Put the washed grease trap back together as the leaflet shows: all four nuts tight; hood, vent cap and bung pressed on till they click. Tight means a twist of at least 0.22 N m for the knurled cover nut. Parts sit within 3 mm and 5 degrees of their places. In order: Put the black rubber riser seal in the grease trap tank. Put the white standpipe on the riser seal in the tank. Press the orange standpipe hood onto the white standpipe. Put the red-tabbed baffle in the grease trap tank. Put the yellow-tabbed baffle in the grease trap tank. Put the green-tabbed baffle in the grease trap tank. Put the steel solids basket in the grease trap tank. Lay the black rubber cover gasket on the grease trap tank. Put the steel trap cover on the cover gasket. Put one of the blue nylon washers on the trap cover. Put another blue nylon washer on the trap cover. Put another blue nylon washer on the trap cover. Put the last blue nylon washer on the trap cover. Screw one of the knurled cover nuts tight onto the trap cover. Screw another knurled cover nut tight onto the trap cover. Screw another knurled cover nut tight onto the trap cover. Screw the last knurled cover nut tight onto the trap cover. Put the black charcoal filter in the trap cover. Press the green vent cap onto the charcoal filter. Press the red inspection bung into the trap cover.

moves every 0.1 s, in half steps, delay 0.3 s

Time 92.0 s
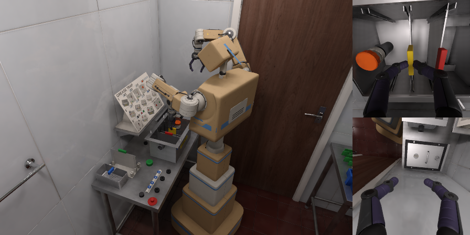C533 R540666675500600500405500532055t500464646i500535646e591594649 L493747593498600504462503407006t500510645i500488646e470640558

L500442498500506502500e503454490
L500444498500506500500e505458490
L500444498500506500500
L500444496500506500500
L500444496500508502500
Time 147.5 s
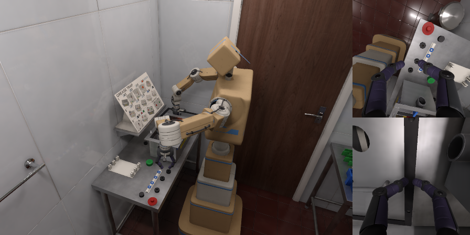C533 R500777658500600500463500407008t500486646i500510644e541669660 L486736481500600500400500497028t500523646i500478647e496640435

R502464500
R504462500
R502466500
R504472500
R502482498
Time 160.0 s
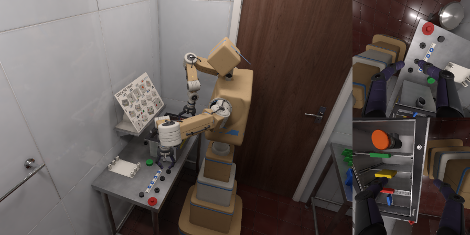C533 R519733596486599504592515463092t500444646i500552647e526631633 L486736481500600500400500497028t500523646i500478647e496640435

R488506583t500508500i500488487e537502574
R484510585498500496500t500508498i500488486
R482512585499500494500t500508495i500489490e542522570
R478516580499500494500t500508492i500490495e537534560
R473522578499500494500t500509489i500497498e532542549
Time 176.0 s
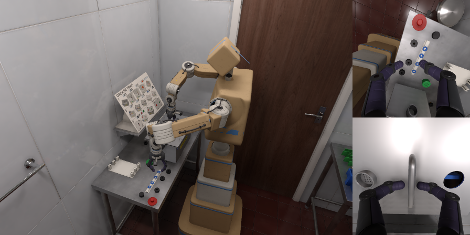C533 R492741590500600500462500407029t500476630i500522631e522645627 L471752487501600500400501499034t500525646i500475647e488649447

R504446502 L461574508500504504500
R508422505 L479560508500504504500
R513402509e513428511 L492542503
R519392514e521412514 L500522500
R523394514e527412513
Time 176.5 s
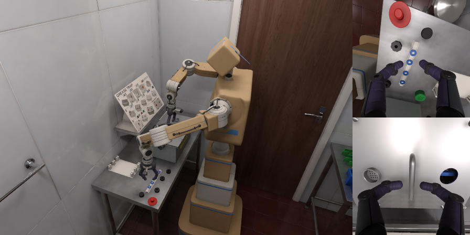C533 R492732590500600500462500407033t500475630i500525630e523639629 L459772488501600500400501503034t500525646i500475647e484663460

R523396516e531418511
R522394518e535422509
R522394518e542420504
R525396516e546426502
R525394516e551426497
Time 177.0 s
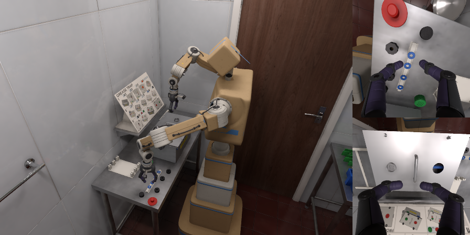C533 R497704594499600500462500407033t500475630i500524630e531617633 L458775488500600500400500503034t500525646i500475647e485665461

R524392518e553430493
R523400516e551438487
R521406516e552442481
R517428512e540458480
R513448509e526474482
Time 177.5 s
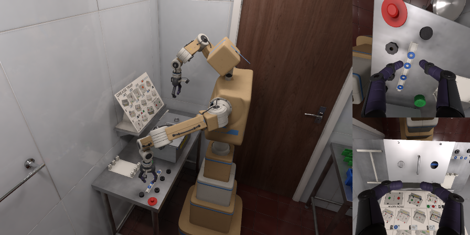C533 R502678598499600500462500407033t500475630i500524630e545598634 L458775488500600500400500503034t500525646i500475647e485665461

R508476505e509490489
L502496502
R504498502
hold
hold
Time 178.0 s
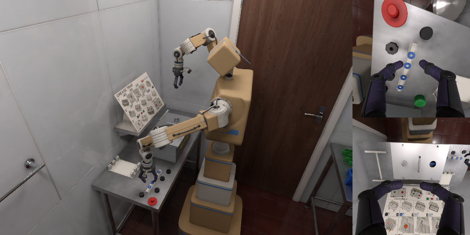C533 R504667600500600500462500407033t500475630i500524630e552591631 L458775488500600500400500503034t500525646i500475647e485665461

hold
hold
R504500502
hold
hold
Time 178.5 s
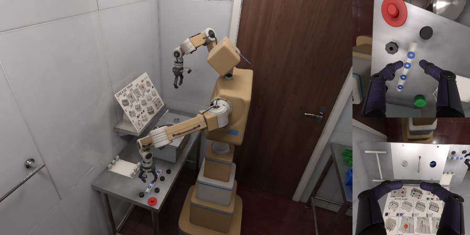C533 R504666600500600500462500407033t500475630i500524630e552591631 L458775488500600500400500503034t500525646i500475647e485665461

hold
L504516500
L504536500
L502544500
L502540500
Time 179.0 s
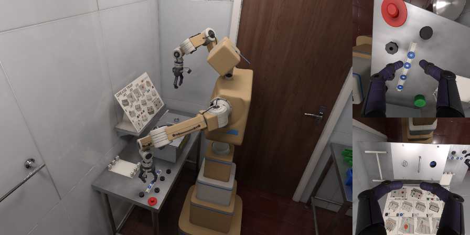C533 R504667600500600500462500407033t500475630i500524630e552591631 L458778488500600500400500503034t500525646i500475647e485666461

L502532500
L504524500
L504512502
hold
L502496500
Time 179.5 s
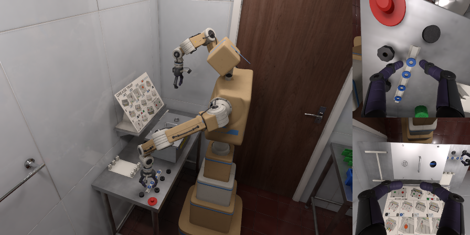C533 R504667600500600500462500407033t500475630i500524630e552591631 L458787488500600500400500503034t500525646i500475647e486674466

hold
hold
hold
Lt500494500i500506500
hold
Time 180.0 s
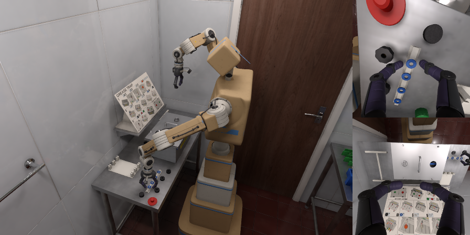C533 R504667600500600500462500407033t500475630i500524630e552591631 L458788488500600500400500503034t500525646i500475647e486675466

Lt500494500
Lt500494500i500506500
Lt500494500i500506500
Lt500497500i500506500
Lt500497499i500505498
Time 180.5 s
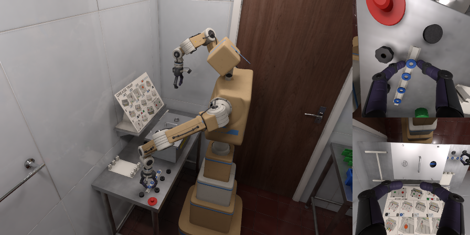C533 R504667600500600500462500407033t500475630i500524630e552591631 L458788488500600500400500503021t500519646i500481647e486674466

Lt500497498i500506497
hold
Lt500496498
L504494500
L504492500
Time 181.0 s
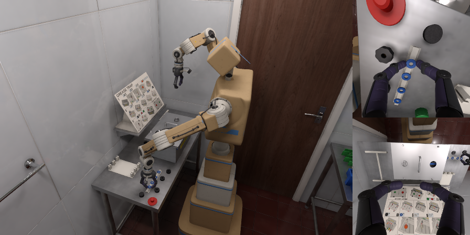C533 R504667600500600500462500407033t500475630i500524630e552591631 L458788488500600500400500503019t500518646i500483647e486674466

L502480502
L502462502
L502438502
L502416500
L502398500
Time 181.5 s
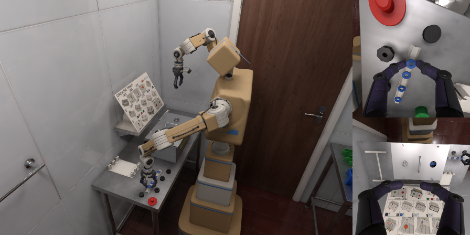C533 R504667600500600500462500407033t500475630i500524630e552591631 L458784488500600500400500503018t500517646i500482647e486672464

L502390500e495428471
L502388502e496426480
L504388500
L502388500
L502396500
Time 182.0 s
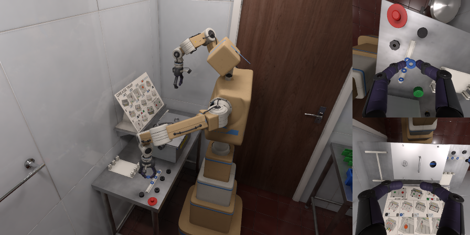C533 R504667600500600500462500407033t500475630i500524630e552591631 L458759488499600500400499503018t500517646i500482647e485655455

L502410502
L504434502
L504460502
L504482500
L502492500
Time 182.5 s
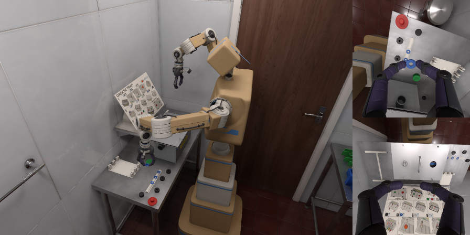C533 R504667600500600500462500407033t500475630i500524630e552591631 L458734488499600500400499503018t500517646i500482647e487641450

hold
hold
hold
hold
L504498502
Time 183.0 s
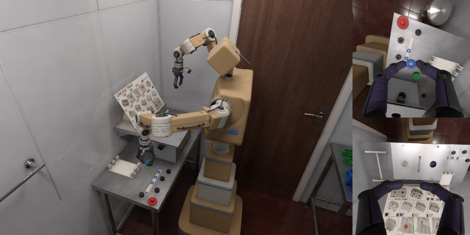C533 R504667600500600500462500407033t500475630i500524630e552591631 L458733488500600500400500503018t500517646i500482647e487640450

hold
L504496502
hold
hold
B500500499
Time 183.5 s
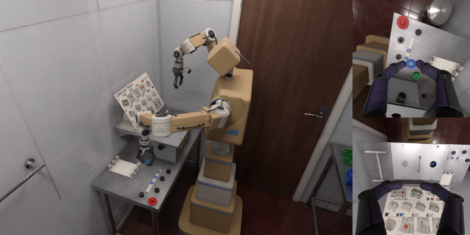C533 R504667600500600500462500407033t500475630i500524630e552591631 L458733488500600500400500503018t500517646i500482647e487640450

B498500492
B495499478
B492499463
R508498503 B489498449
B486498438
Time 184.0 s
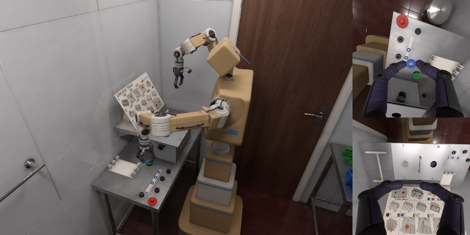C533 R506667602500600500459500409033t500475630i500524630e555591632 L457734491500600500400500506018t500517646i500482647e485640452

B484498430
B483498427
B483498426
B484498431
B486498440
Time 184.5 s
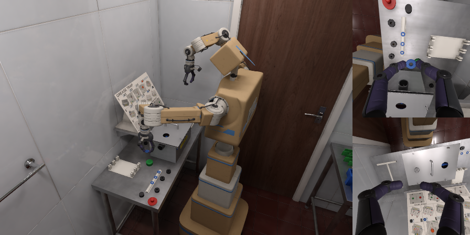C533 R528667615500600500440500420033t500475630i500524630e582591633 L455733519500600500404500528018t500517646i500482647e474640474

B489498450
B492499464
R502498500 L502498500 B496500480
hold
hold
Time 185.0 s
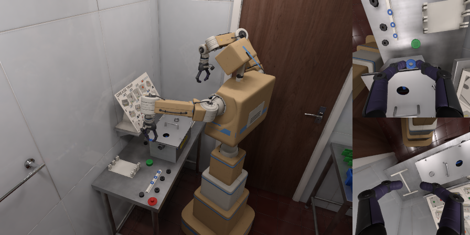C533 R549667622500600500425500434033t500475630i500524630e606591629 L459733542500600500412500547018t500517646i500482647e468640495

hold
hold
hold
hold
hold
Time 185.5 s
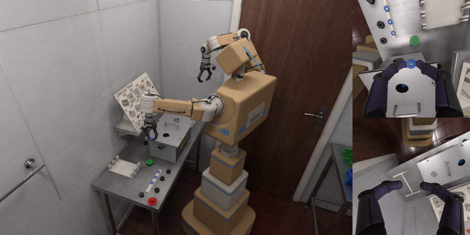C533 R550667622500600500424500435033t500475630i500524630e607591629 L459734544500600500412500548018t500517646i500482647e468640496

hold
L511484491500490500500
L520474482500480500500
L529480473500472500500
L536494463500466500500
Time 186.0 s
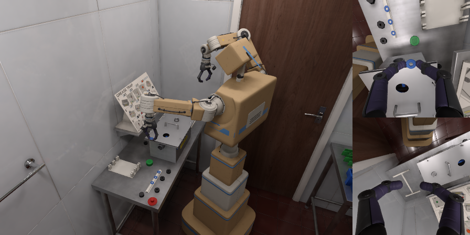C533 R550667622500600500424500435033t500475630i500524630e607591629 L460733543500600500411500546018t500517646i500482647e468640495

L540504463500462500500
L543510468498460500500
L546512482498460500500
L546512498500460500500
L548510519500462498500
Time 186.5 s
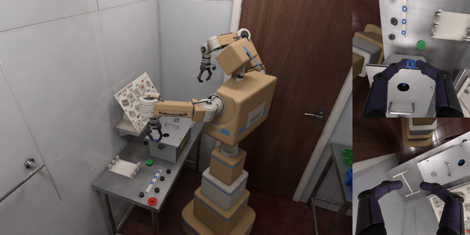C533 R550667622500600500424500435033t500475630i500524630e607591629 L468732535499600500401499516018t500517646i500482647e468641487

L551512535500462498500
L548510551500462500500e498504566
L544508562500460500500e503506579
L530502565500460500500e505504573
L514498562500460498500e507504559
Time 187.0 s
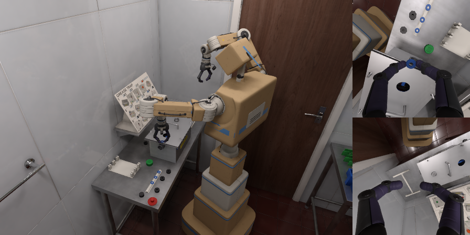C533 R550667622500600500424500435033t500475630i500524630e607591629 L480736541499600500402499481018t500517646i500482647e467643495

L495492558502462498500e510496549
L479488552500462500500e510482545
L466482547500462502500e510480539
L456478546502460502500e511484533
L446476543502460500500e511490531
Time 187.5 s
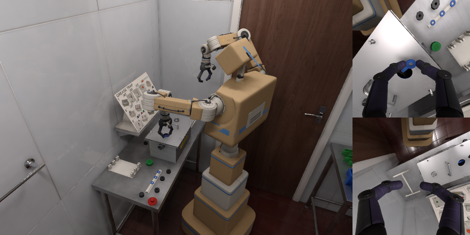C533 R550667622500600500424500435033t500475630i500524630e607591629 L481735557501600499414500448018t500517646i500482647e469642511

L440476541500460500500e511496533
L438476538500462502500
L438482536500462502500
L443492535502464502500
L449502531502464502500
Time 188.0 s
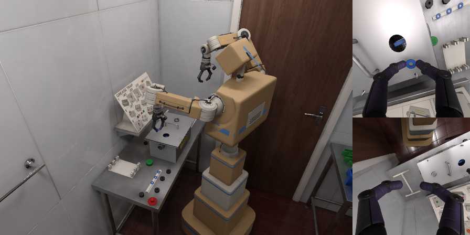C533 R550667622500600500424500435033t500475630i500524630e607591629 L466730568501600499438500421018t500517646i500482647e472640519

L466514521500472502500
L481520512500482502500
L494514503500492502500
hold
L504498496502500502500
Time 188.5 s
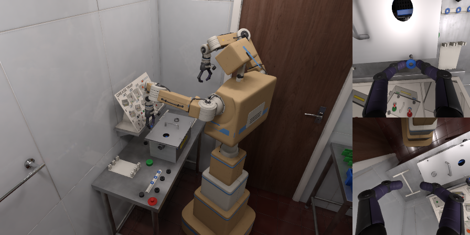C533 R550667623500600500424500435033t500475630i500524630e607591629 L454733575501600499462500407018t500517646i500482647e476644530

hold
hold
Re493496505 L504508498
L506518497
L506520497
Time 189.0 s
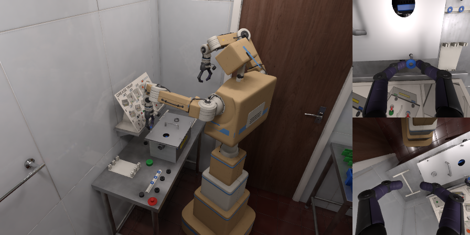C533 R550667622500600500424500435033t500475630i500524630e607591629 L454733575500600500463500407018t500517646i500482647e476644529

L507518495
L504510496
L504508498
L504506498
L504506498
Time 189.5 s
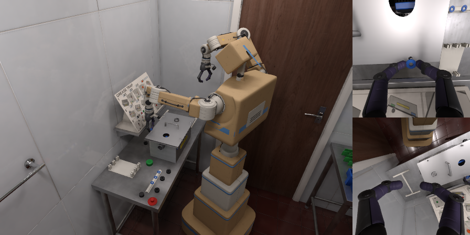C533 R550667622500600500424500435033t500475630i500524630e607590629 L454738575500600500463500407018t500517646i500482647e476647529

hold
hold
hold
hold
hold
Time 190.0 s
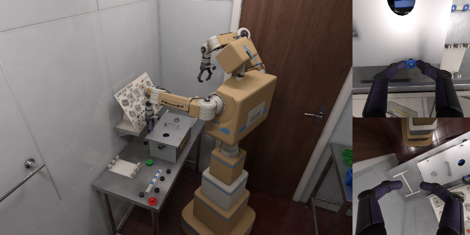C533 R550667623500600500424500435033t500475630i500524630e607590629 L454740575500600500463500407018t500517646i500482647e476648530

L504496496
hold
hold
hold
Lt500498499i500503499
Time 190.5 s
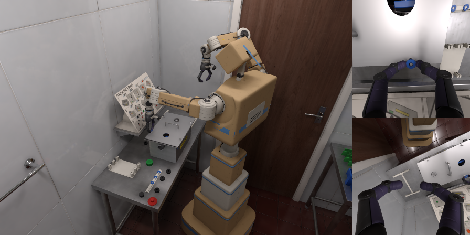C533 R550667622500600500424500435033t500475630i500524630e607590629 L454740574500600500463500407018t500517646i500482647e476648529

Lt500499500i500501500
Lt500502500i500498500
Lt500504500i500496500
Lt500508500i500493500
hold
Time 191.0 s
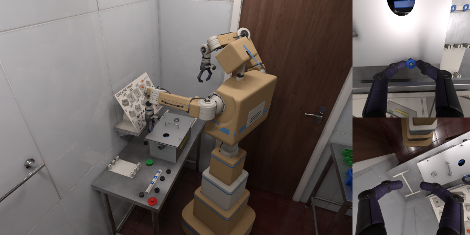C533 R550667622500600500424500435033t500475630i500524630e607590629 L454740574500600500463500407020t500518646i500481647e476648529

Lt500504500i500496500
hold
hold
hold
L504482498
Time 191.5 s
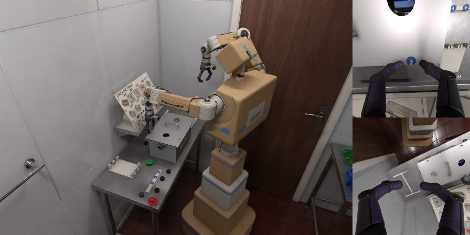C533 R550667622500600500424500435033t500475630i500524630e607590629 L455740574500600500463500407034t500526646i500475647e476648529

L504462498
L510454481
L522458454
L533476431e472470429
L538502417e475482423
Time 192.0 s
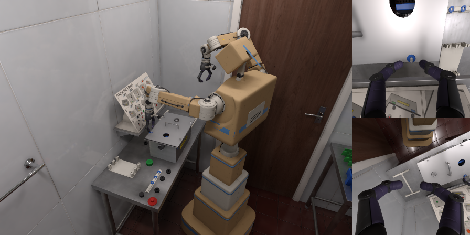C533 R550667623500600500424500435033t500475630i500524630e607590629 L455734573500600500463500407034t500525646i500475647e475644527

L540518411
L541522407
L534512411
L524502414
L517496427
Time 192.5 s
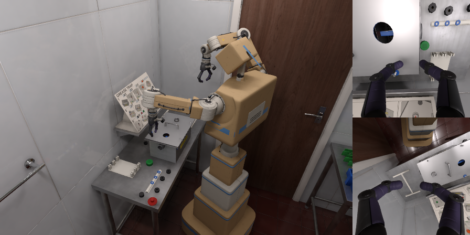C533 R550667622500600500424500435033t500475630i500524630e607590629 L464735553499600500463500407034t500525646i500475647e468641504

L513498445
L509498469
L505498486
hold
hold
